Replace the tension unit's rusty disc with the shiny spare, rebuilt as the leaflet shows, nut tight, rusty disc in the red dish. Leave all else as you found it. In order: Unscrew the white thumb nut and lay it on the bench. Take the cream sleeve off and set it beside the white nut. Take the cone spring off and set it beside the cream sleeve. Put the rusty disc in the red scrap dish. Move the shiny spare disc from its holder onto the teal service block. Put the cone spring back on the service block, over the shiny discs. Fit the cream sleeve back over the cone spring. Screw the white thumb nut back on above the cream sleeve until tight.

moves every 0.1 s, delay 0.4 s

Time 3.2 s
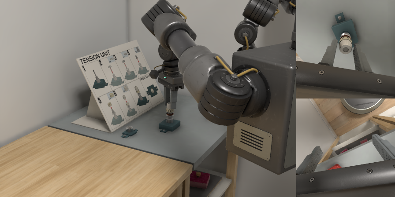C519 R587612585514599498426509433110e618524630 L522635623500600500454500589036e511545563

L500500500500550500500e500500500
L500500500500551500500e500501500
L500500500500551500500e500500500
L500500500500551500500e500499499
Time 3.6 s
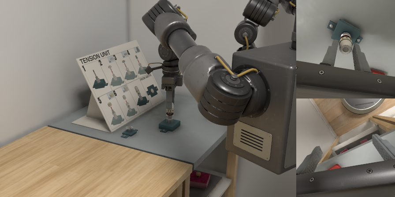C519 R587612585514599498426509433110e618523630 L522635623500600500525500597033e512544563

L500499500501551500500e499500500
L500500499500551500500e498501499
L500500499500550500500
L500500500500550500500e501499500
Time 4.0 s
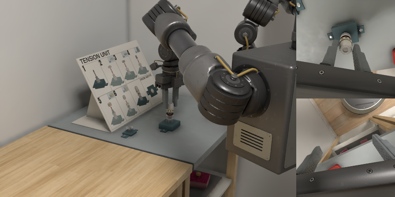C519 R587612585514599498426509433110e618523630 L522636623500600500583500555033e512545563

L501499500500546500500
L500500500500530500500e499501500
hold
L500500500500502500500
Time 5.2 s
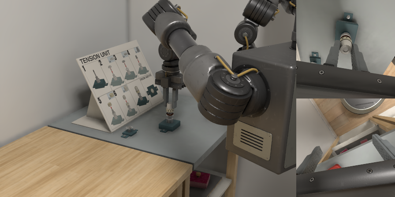C519 R587612585514599498426509433110e618523630 L522636623500600500582500443025e512544563

L500500500500466500500
L500500500500458500500
L500500500500451500500
L500500500500447500500
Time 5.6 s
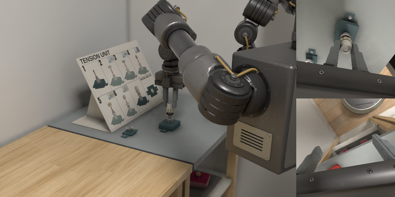C519 R587612585514599498426509433110e618523630 L522635623500600500590500457025e512545563

L500500500500447500500e498506501
L500500500500447500500
L500500500500448500500e499502500
L500500500500448500500e500497499
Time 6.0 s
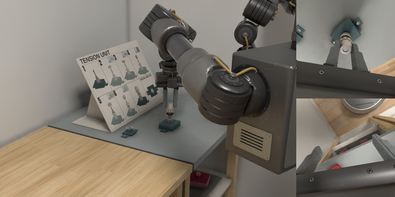C519 R587612585514599498426509433110e618523630 L522635623500600500600500510025e510549564

L500500500500447500500e501496499
L500500500500447500500
L500500500500447500500e500501500
L500500500500447500500e500497499
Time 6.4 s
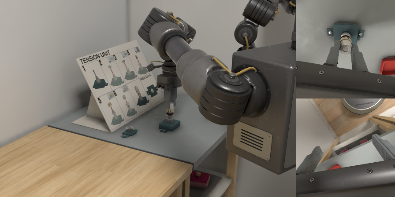C519 R587612585514599498426509433110e618523630 L522635623500600500564500577025e509551564

L500500500500447500500e500498499
L500500500500447500500e500500500
L500500499500447500500e499500500
L500500499500448500500e499500500
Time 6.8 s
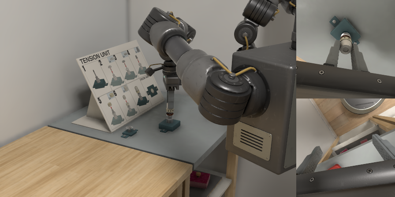C519 R587612585514599498426509433110e618524630 L522635623500600500493500600025e509551564

L500500499500447500500e500500500
L500500499500447500500e501498500
L500500499500446500500
L500500499500447500500e500503502
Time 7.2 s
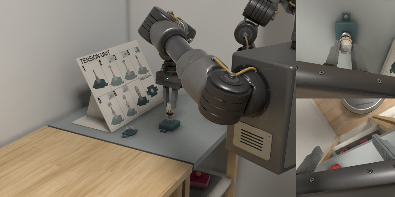C519 R587612585514599498426509433110e618523630 L522635623500600500419500559025e509551564

L500500499500451500500
L500500499500469500500
hold
L500500499500498500500
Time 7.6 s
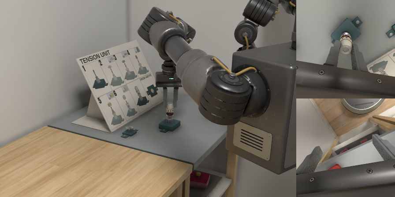C519 R587612585514599498426509433110e618523630 L522635623500600500401500486025e508551564

hold
L500500499500504500510
L500500500500523501507
L500501500500544501500e507489500
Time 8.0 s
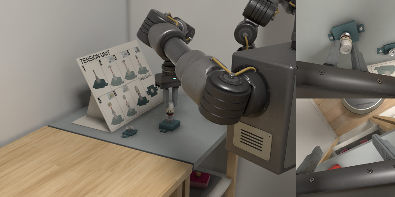C519 R587612585514599498426509433110e618524630 L522635623500600500413501451025e508552564

L500501500500555500500
L500501500499558501500
L500500500500558501500
L500499500500557500500
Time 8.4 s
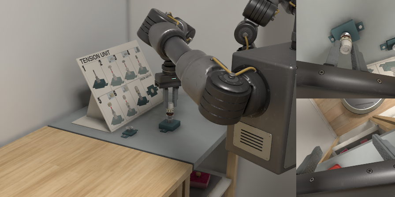C519 R587612585514599498426509433110e618524630 L522635623500600501404500470025e508552564

L500499499500557500500
L500500500500557500500e503496500
L500500500500557500500e500500500
L500500500500557500500e498502500
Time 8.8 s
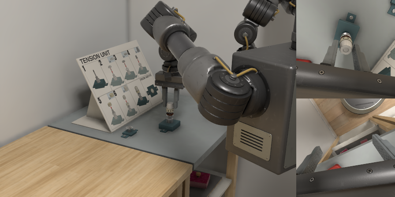C519 R587612585514599498426509433110e618524630 L522636623500600500414500551032e511547564

L500500500500557500500e500500500
L500500500500557500500e499501500
L500499500500557500500e500500500
L500499500500558500500e501499500
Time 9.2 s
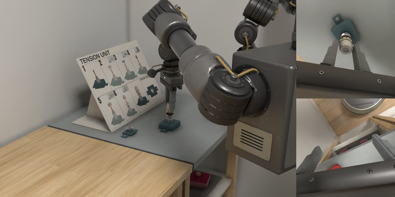C519 R587612585514599498426509433110e618523630 L522636623500600500479500598032e512544563

L500500500500557500500e500499499
L500500500500557500500e499501500
L500500500500557500500e499500499
L500500500500558500500e501498499
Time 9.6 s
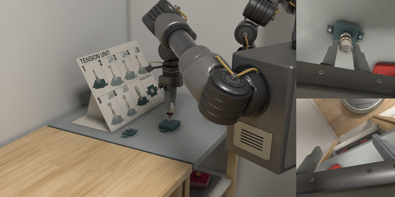C519 R587612585514599498426509433110e618523630 L522635623500600500559500581032e512545563

L500500500500558500500e500499499
L501500500500557500500e499500499
L500500500500557500500e499501500
L500500500500558500500e499501500
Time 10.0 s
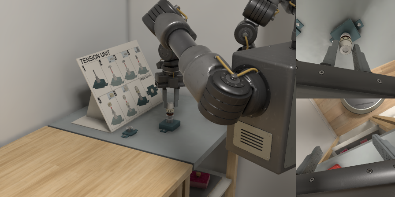C519 R587612585514599498426509433110e618523630 L522636623500600500598500522032e512545564

L500500500500557500500e500500500
L500500499500558500500e500498499
L500499499500557500500e501498500
L500499500500557500500
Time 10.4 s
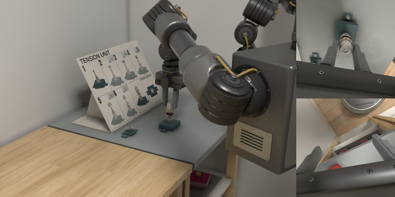C519 R587612585514599498426509433110e618524630 L522636623500600500575500434032e512544563

L500500500500558500500
L500500500500550500468
L500500500500511500500
L500500500500469500500
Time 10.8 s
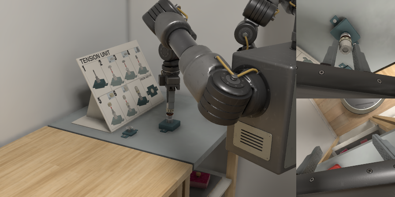C519 R587612585514599498426509433110e618524630 L522635623500600500502500400032e512544563

L500500500500447500500
L500500500500442500500
L500500500500441500500
L500500500500443500500
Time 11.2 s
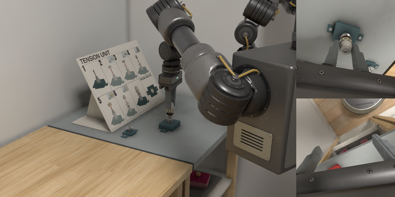C519 R587612585514599498426509433110e618524630 L522636623500600500463500407025e514541563

L500500500500442500500
L500500500500443500500
L500500499501443500500e495506500
L500500499501443500500e497501499
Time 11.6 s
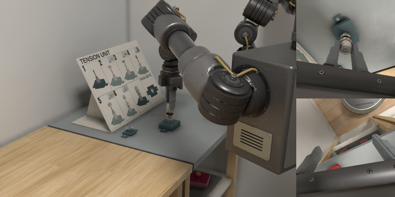C519 R587612585514599498426509433110e618524630 L522636623500600500543500410025e511546564

L500500499500443500500e499499499
L500500499500443500500e499501500
L500500499500442500500e499501500
L500500499500442500500e500500500
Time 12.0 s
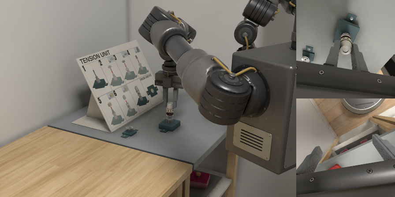C519 R587612585514599498426509433110e618524630 L522636623500600500596500471025e509550564

L501500499500442500500e500498499
L501500499500443500500e500500500
L501500500500443500500e499501499
L501500500500443500500e499501499
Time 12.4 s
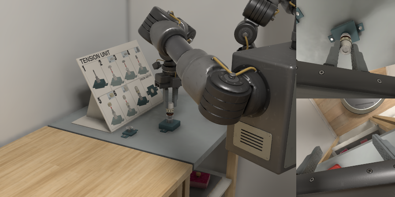C519 R587612585514599498426509433110e618523630 L522635623500600500591500542025e509551564

L501500500500443500500e499500499
L501500500501443500500e498500499
L501500500501442500500e498500499
L501500500501443500500e498499499
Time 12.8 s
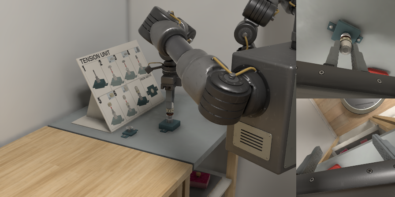C519 R587612585514599498426509433110e618524630 L522635623500600500519500598025e509551564

L501499500500443500500e499499499
L501498500500443500500e500499500
L500497500500443500500e500499500
L500496500500442501500e500498499
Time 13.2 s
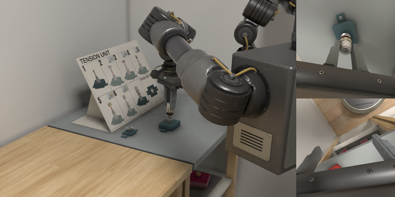C519 R587612585514599498426509433110e618524630 L522635623500600500440500580025e509551564

L500496500500443501500e500501500
L500496500500446501500e500503501
L500496500500466501500e501501500
hold
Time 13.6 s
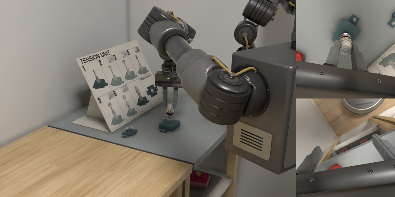C519 R587612585514599498426509433110e618523630 L522635623500600500401500510025e509551564

L500496500500498500500
hold
L500496500500504501510
L500497500500523501507
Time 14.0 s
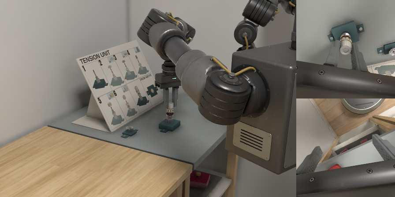C519 R587612585514599498426509433110e618523630 L522635623500600500413500451025e508552564

L500498500500544500500
L501500500500556500500e506486498
L500502500500557500500
L500502499500557500500
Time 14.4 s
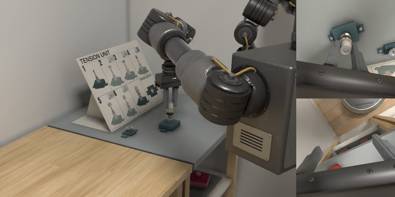C519 R587612585514599498426509433110e618524630 L522635623500600500411500455027e508552564

L500502499500557500500
L500500500500558500500e504494499
L500499500500558500500e501499500
L500500500500558500500e500500500
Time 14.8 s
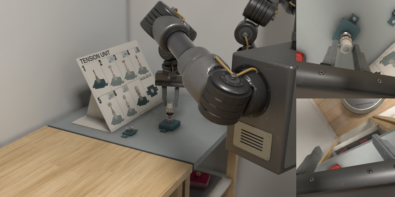C519 R587612585514599498426509433110e618523630 L522635623500600500405500531032e511547564

L500501500500557500500e499500499
L500500500500557500500e500499499
L500499499500557500500e499501500
L500499500500557500500
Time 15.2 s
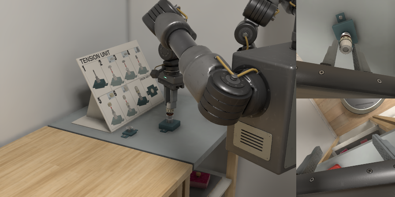C519 R587612585514599498426509433110e618524630 L522635623500600500460500592032e512544563

L500500500500558500500e500500500
L500500500501557500500e498501500
L500501500500557500500e499502500
L500500500500557500500e500500500
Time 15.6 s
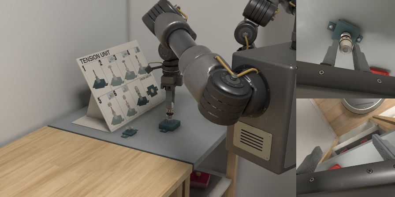C519 R587612585514599498426509433110e618524630 L522635623500600500541500591032e512544563

L501499500500557500500e500500500
L500499500500557500500e500499499
L500500499500557500500e500499499
L500500499500557500500e499499499
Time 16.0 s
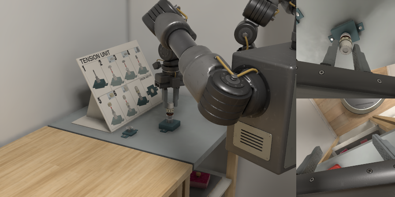C519 R587612585514599498426509433110e618524630 L522635623500600500595500531032e512544563

L500500500500557500500e499501500
L500500500500558500500e500500500
L500500500500557500500e500500500
L500500500500557500500e501498500
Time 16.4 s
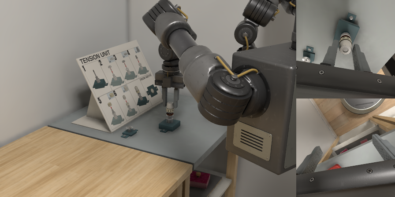C519 R587612585514599498426509433110e618524630 L522635623500600500592500460032e512544563

L500500500500557500500
L500500500500558500500
L500499500500550500468
L500499500500511500500
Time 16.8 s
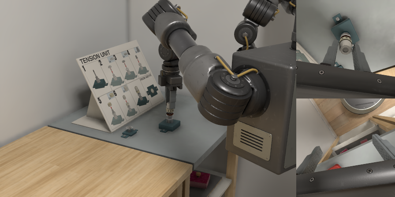C519 R587612585514599498426509433110e618524630 L522635623500600500523500403032e512544563

L500500500500470500500
L500500500500448500500
L500500500500443500500
L500500500500442500500
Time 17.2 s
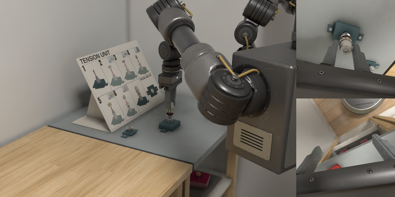C519 R587612585514599498426509433110e618523630 L522635623500600500453500412028e515540563

L500500500500441500500
L500500500500442500500
L500500500500442500500
L500500500501443500500e495509501
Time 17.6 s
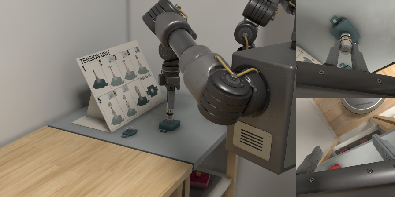C519 R587612585514599498426509433110e618523630 L522635623500600500523500403025e512544563

L500500500501443500500e497503500
L500500500500443500500e500501500
L500500500500443500500e500501500
L500500500500442500500e499500499
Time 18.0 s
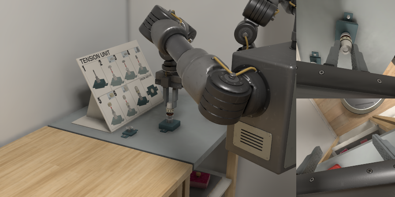C519 R587612585514599498426509433110e618523630 L522635623500600500588500452025e510550564

L500500500500442500500e499499499
L500500500500443500500e500500500
L500500500500443500500e499501500
L500500500500443500500e500500500
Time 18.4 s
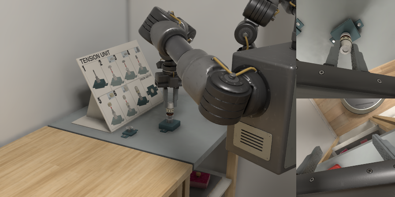C519 R587612585514599498426509433110e618524630 L522635623500600500594500533025e509551564

L500500500500443500500e500500500
L500500500500442500500e500500500
L500500500500443500500e499499499
L500500500500443500500e500499500
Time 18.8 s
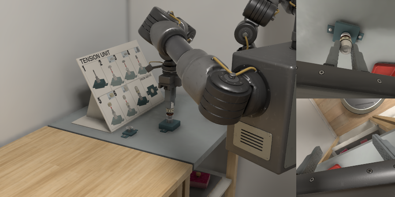C519 R587612585514599498426509433110e618523630 L522635623500600500540500592025e509551564

L500500500500443500500e500500500
L500499500500443501500e501500500
L500498500500443500500e500500500
L500497500500442500500e500499500
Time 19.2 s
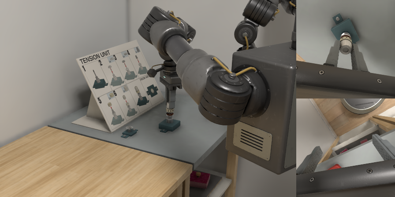C519 R587612585514599498426509433110e618523630 L522635623500600500458500591025e509551564

L500497500500442501500e500499499
L500497500500443500500e501497500
L500497500500447500500
L500497500500466501500
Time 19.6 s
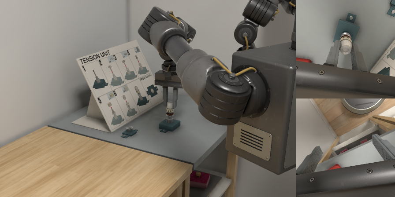C519 R587612585514599498426509433110e618524630 L522635623500600500409500540025e509551564

L500497500500487500500
hold
hold
L500497500500523500510
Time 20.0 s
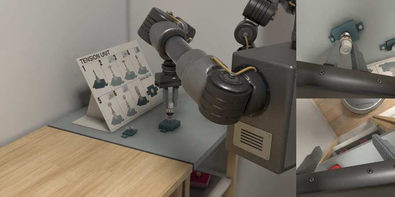C519 R587612585514599498426509433110e618523630 L522635623500600500411500455025e508551564

L500498500500546500507e505486497
L500498500501558500500
L500499499500559500500
L500502499500557500500
